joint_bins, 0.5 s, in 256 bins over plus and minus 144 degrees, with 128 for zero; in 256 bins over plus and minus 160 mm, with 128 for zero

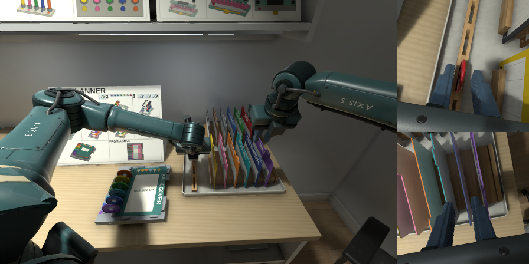R joints 102 5 -96 72 -89 73 38, 556 65 187, 30 16 -94, 50 -87 1, 23. L joints 90 52 -109 110 -134 75 100, 529 285 58, 52 29 -80, 50 -87 1, 24. Torso joints 349. Base. Head 28 35. Camera 107 41 494, 72 38 -57, 47 -88 0

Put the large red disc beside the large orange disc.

128 128 128 128 128 128 128 52 126 127 128 127 126 127 129 2 128 128 128 128 128 128
